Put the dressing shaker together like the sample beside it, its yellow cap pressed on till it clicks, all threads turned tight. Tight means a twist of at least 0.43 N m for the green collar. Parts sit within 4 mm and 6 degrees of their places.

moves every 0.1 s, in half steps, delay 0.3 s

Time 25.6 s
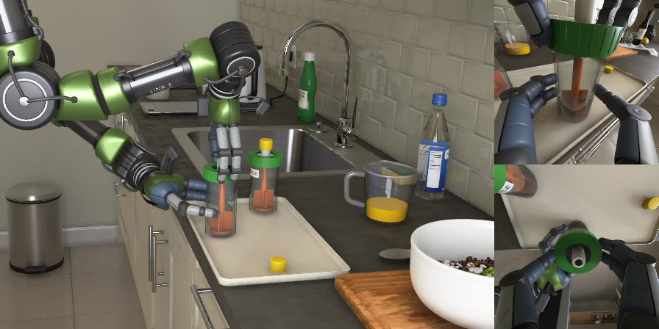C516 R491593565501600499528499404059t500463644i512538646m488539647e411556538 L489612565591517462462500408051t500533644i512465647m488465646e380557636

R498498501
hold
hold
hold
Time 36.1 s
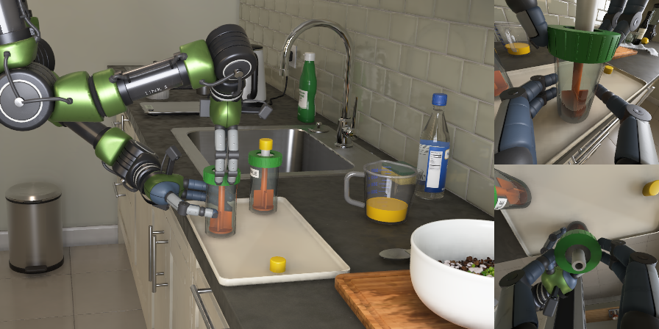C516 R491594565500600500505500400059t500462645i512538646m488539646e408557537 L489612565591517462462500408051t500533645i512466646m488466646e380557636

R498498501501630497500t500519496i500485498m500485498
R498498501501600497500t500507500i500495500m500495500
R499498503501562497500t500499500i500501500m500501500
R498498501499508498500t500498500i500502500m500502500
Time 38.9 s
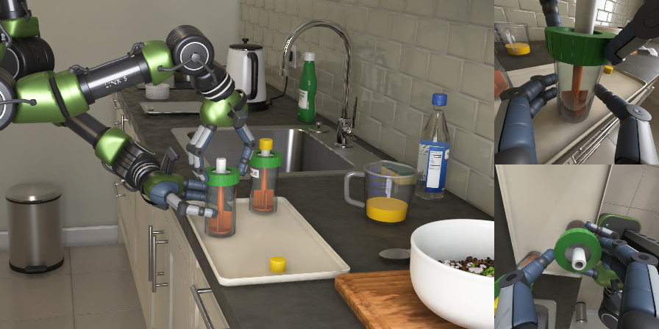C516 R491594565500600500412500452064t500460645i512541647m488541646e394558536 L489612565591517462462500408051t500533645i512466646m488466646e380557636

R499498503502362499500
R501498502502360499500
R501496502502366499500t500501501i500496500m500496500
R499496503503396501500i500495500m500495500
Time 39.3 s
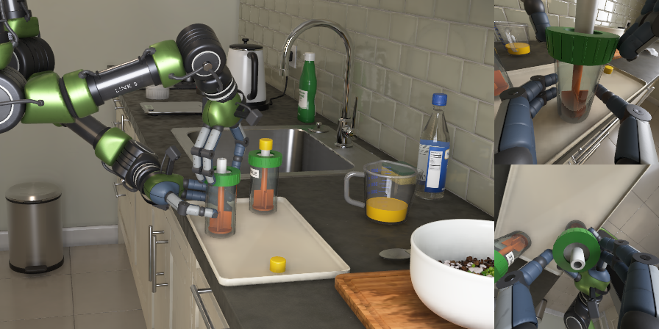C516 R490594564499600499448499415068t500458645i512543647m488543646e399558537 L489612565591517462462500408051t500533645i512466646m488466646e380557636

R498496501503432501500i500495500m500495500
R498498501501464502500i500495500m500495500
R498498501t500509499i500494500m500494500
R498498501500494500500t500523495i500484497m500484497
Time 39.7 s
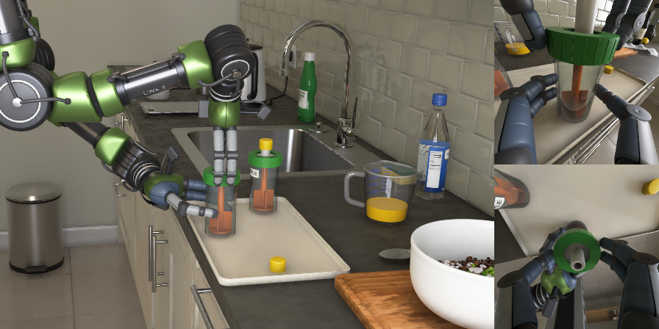C516 R491594565500600499518499402066t500458645i512540647m488540646e410556538 L489612565591517462462500408051t500533645i512466646m488466646e380557636

Rt500536489i500475494m500474494
Rt500535489i500473493m500472493
Rt500533490m500471493
Rt500530492i500475494m500473494
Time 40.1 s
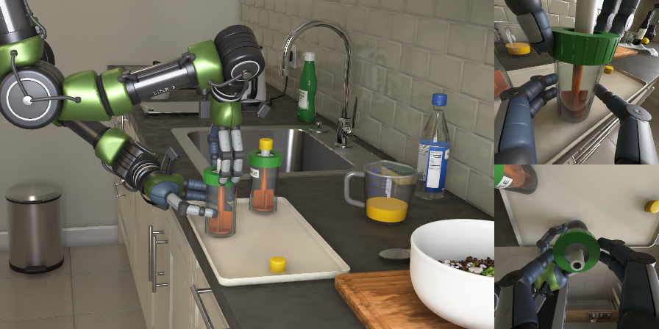C516 R491594565500600500533500406061t500460645i512538647m488538647e413556538 L489612565591517462462500408051t500533645i512466646m488466646e380557636

Rt500528493i500477495m500475495
Rt500526494i500478496m500477496
R498496501t500525495i500479496
Rt500524495m500478496
Ri500480496
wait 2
R498496501500544500500
R498498501500590500500
R496498502500626500500
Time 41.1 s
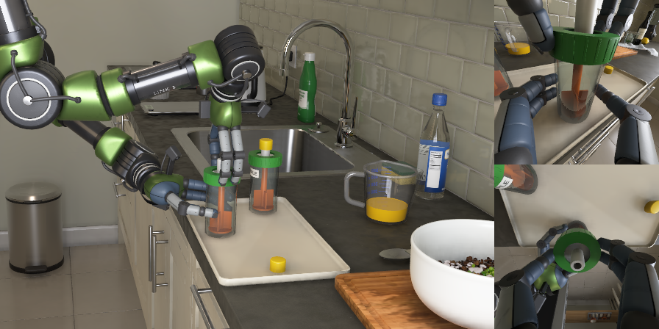C516 R491594565500600500533500406059t500461645i512537646m488538647e413556538 L489612565591517462462500408051t500533645i512466646m488466646e380557636

R496498502502642499500
R498496501501648497500
R498496501501642497500t500518497i500485498m500484498
R499496503501610497500t500506499i500495499m500494499
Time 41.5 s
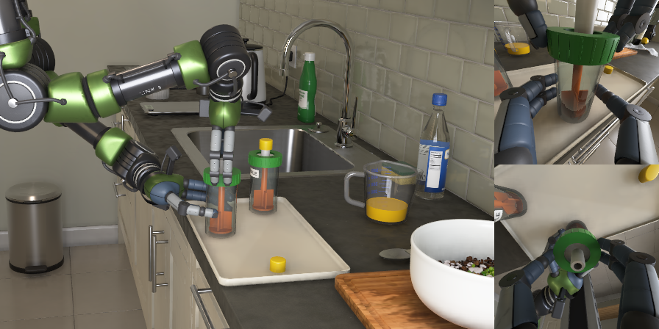C516 R491594565499600499487499401059t500461645i512537646m488538647e407557537 L489612565591517462462500408051t500533645i512466646m488466646e380557636

Rt500499500i500501500m500501500
R499496503501492497500t500498500i500502500m500502500
R498498501499428498500t500497500i500503500m500503500
R498498501499382498500t500497500i500503500m500503500
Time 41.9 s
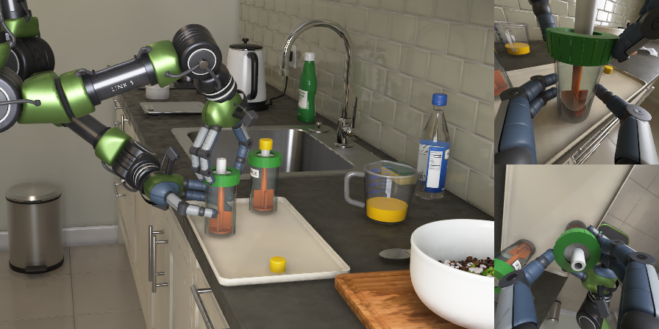C516 R491594564499600500425499434061t500460645i512538647m488539647e396558536 L489612565591517462461500408051t500533645i512466646m488466646e380557636

R498498501502362499500m500502500
R499498503502354499500i500502500
R499496503503356501500t500505501i500496500m500496500
R499496503503388501500i500495500m500495500
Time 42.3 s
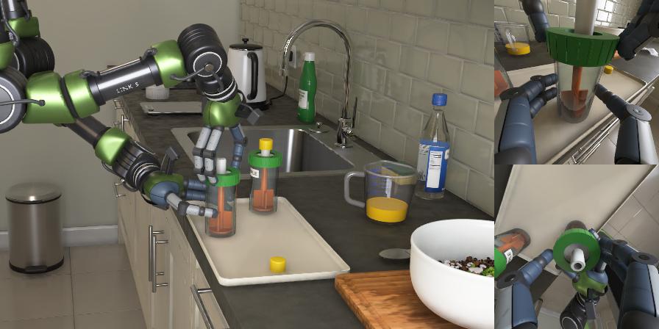C516 R491594564500600499453499412068t500457645i512541647m488542647e398558537 L489612565591517462462500408051t500533645i512466646m488466646e380557636

R499496503503426501500t500505500i500495500m500495500
Rt500499500i500495500m500499500
Rt500507499i500495499m500494499
R496498502500494500500t500522495i500484497m500483497
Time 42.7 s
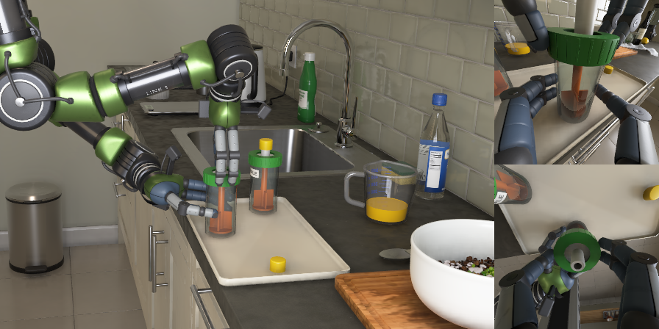C516 R491594565500600500522500403063t500460646i512539647m488540647e410556538 L489612565591517462462500408051t500533645i512466646m488466646e380557636

Rt500536489i500474494m500473494
Rt500537487i500472493m500471493
Rt500537487i500470492m500469492
R498496501500504500500
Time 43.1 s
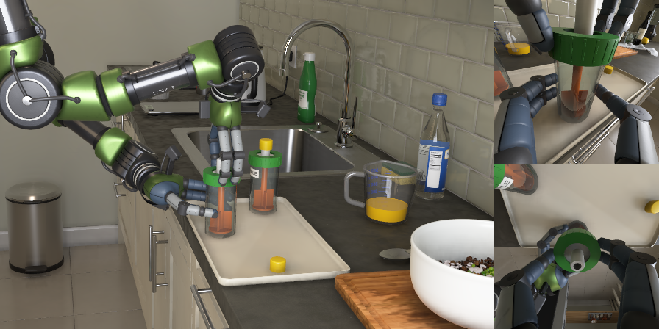C516 R491594565500600500533500406060t500462645i512538646m488539646e412556538 L489612565591517462462500408051t500533645i512466646m488466646e380557636

R497496499500528500500i500469492
R497498499500550500500
R497498499500554500500
R498496501502544499500
R498496501502532499500
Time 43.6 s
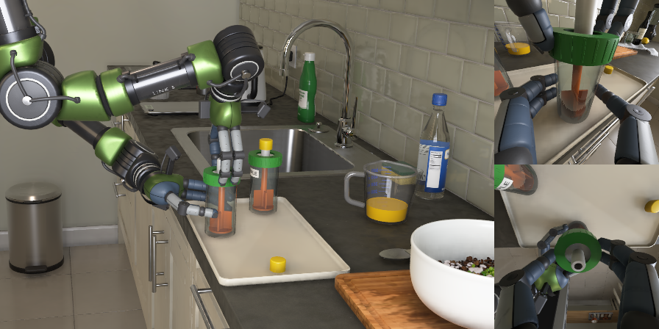C516 R491594565500600500530500404058t500463644i512538646m488539646e412556538 L489612565591517462462500408051t500533645i512466646m488466646e380557636

R498496501502526499500
R498496501500524500500
R498498501500522500500
R498498501500522500500
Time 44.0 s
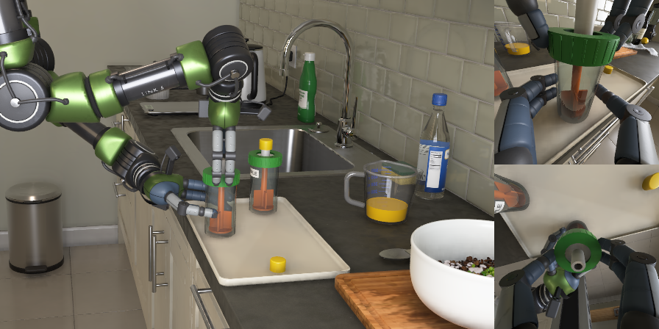C516 R491594565500600500504500400058t500463644i512538646m488539646e408557537 L489612565591517462461500408051t500533645i512466646m488466646e380557636

R498496501500522500500
R498496501500522500500
R497496499500522500500
R498496501501522497500
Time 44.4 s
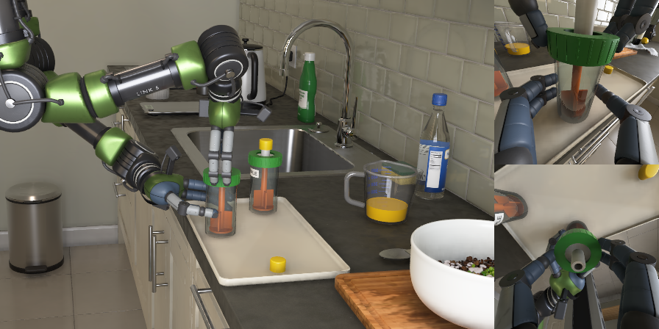C516 R491594565500600500492500400058t500463644i512538646m488539646e406557537 L489612565591517462461500408051t500533645i512466646m488466646e380557636

R496496502501522497500
R496496502502522499500
R498496501500522500500
R498496501500522500500
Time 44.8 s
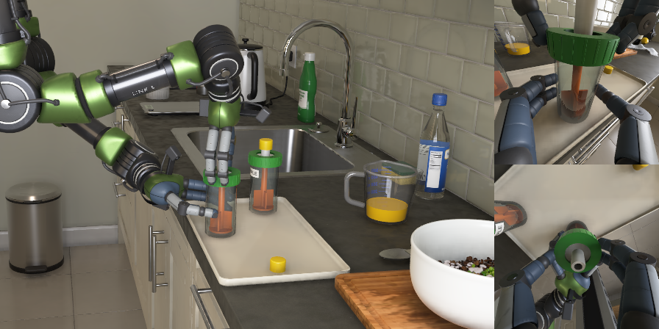C516 R491594565500600500480500402058t500463644i512538646m488539646e404557537 L489612565591517462461500408051t500533645i512466646m488466646e380557636

R498496501500522500500
R498496501500522500500
R498496501500524500500
R497496499500524500500 Lt500466489i500531490
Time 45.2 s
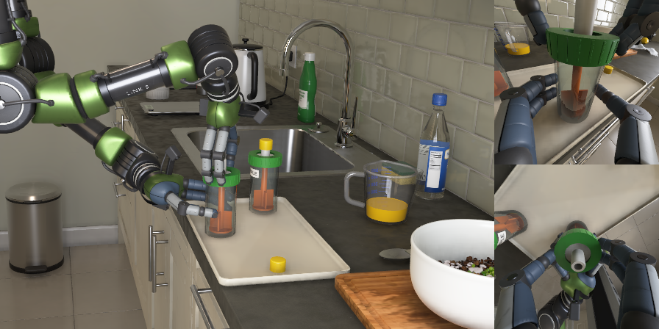C516 R491594565500600500468500405058t500463644i512538646m488539646e402558537 L489612565591517462461500408051t500533645i512466646m488466646e380557636

R497496499501524497500
R498496501501522497500
R498496501499522498500
R498496501500522500500
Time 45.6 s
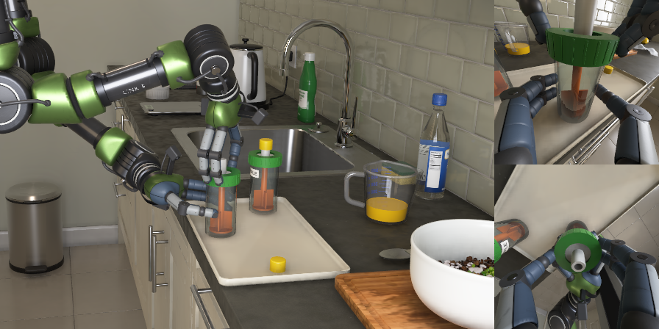C516 R491594565499600500456499410058t500463644i512538646m488539646e400558537 L489612565591517462461500408051t500533645i512466646m488466646e380557636

R498496501500522500500
R496496502502522499500
R496496502500522500500
R496496502500522500500
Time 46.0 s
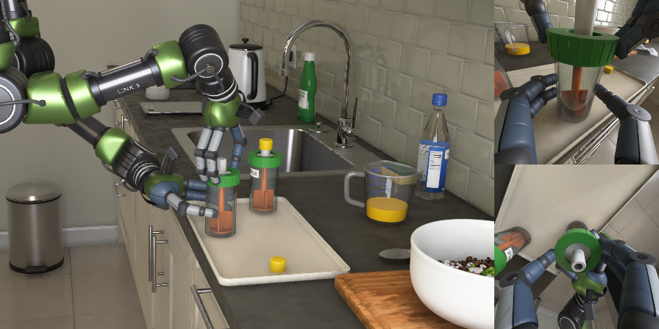C516 R491594565500600500446500416058t500463644i512538646m488539646e398558537 L489612565591517462461500408051t500533645i512466646m488466646e380557636

R498496501500522500500
R498496501502522499500
R498496501502524499500
R498496501500524500500
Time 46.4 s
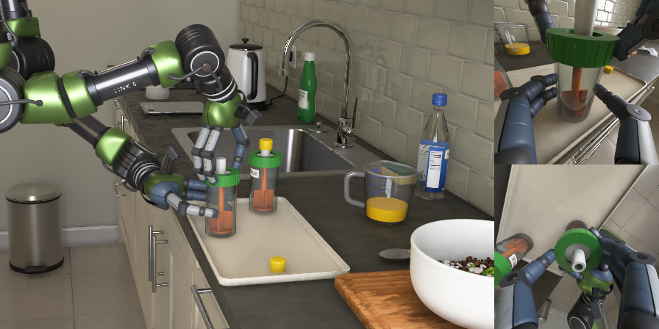C516 R491594565500600500436500423058t500463644i512538646m488539646e397558536 L489612565591517462461500408051t500533645i512466646m488466646e380557636

R498496501499524498500
R498496501499524498500
R498496501500522500500
R498496501500520500500
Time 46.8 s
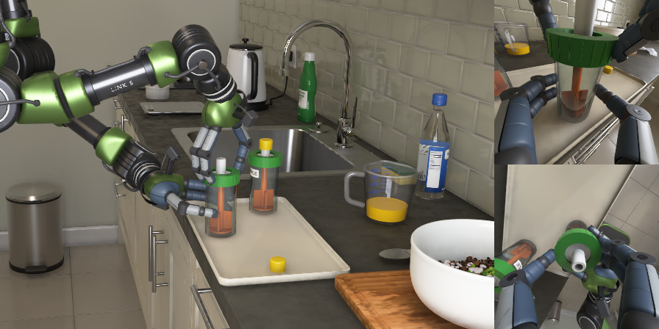C516 R491594565500600500427500431058t500463644i512538646m488539646e396558536 L489612565591517462461500408051t500533645i512466646m488466646e380557636

R498496501502516499500
R498496501502512499500
R498498501500498500500 L498498501500500500500
hold
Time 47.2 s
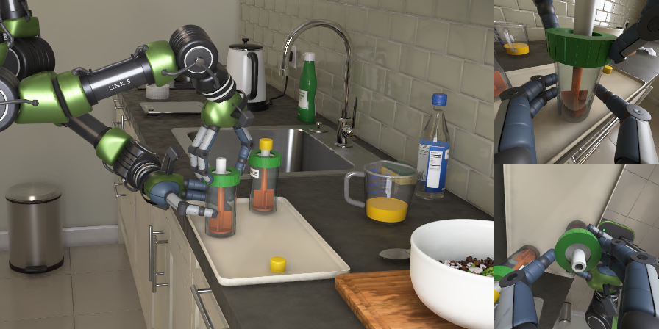C516 R491594564499600500420499440058t500463644i512538646m488539646e395558536 L489612565590517461460500408050t500533645i512466646m488466646e380557636

hold
hold
hold
R496498500500500500500t500526494i500478496m500477496
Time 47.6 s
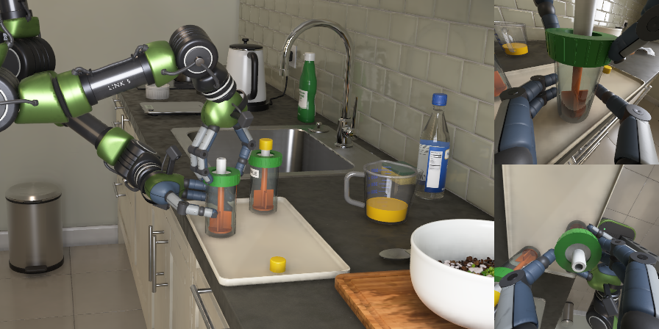C516 R491594564499600500420499440058t500463644i512538646m488539646e395558536 L489612565590517460459500409051t500533645i512466646m488466646e380557636

R496498502500498500500t500508499i500493499m500493499
Rt500499500i500501500m500501500
R498498501t500498500i500502500m500502500
Rt500497500i500503500m500503500
R497496499t500495500i500504500m500504500
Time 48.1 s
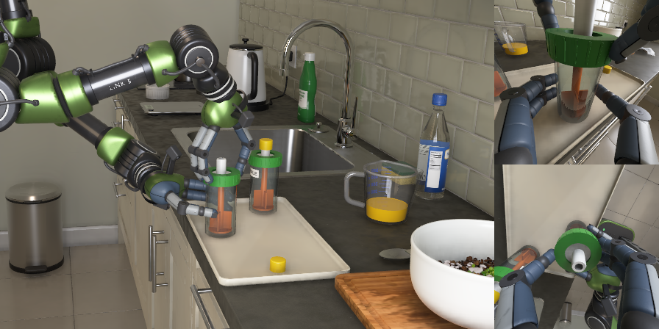C516 R491594564499600499421499439059t500462645i512538646m488539646e395558536 L489612565590517460460499409051t500533645i512466646m488466646e380557636

R497484499t500493500i500506500m500506500
R497468499499500498500t500505501i500496500m500495500
R502448495499494498500t500512501i500488500m500488500
R507440486498488496500
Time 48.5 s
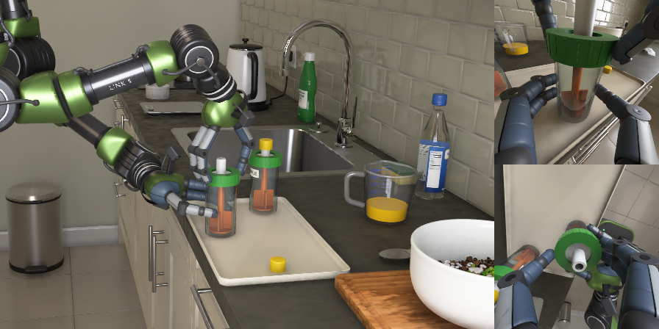C516 R491594565499600500421499439067t500459645i512542646m488543646e395558536 L489612565590517461460499408051t500533645i512466646m488466646e380557636

R521458461497478493500t500512500i500488500m500488500
R538486435494466492500t500505500i500489500m500488500
R550518414492458488500t500505500i500495500m500495500
R555538403492454488500t500504500i500495500m500495500
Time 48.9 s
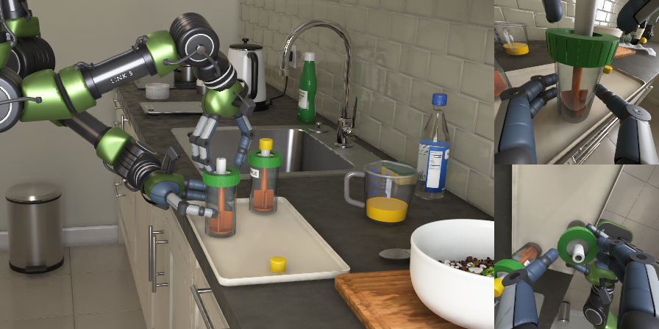C516 R491588564500600499422500437052t500466646i512535646m488536646e397558537 L489612565590517461460500408051t500534645i512466646m488466646e380557636

R560550398493454486500t500505499
R560554398493454486500t500513496i500491498m500491498
R558556399493454486500t500504499i500497499m500497499
R555560403491456486500t500497501i500501500m500500501
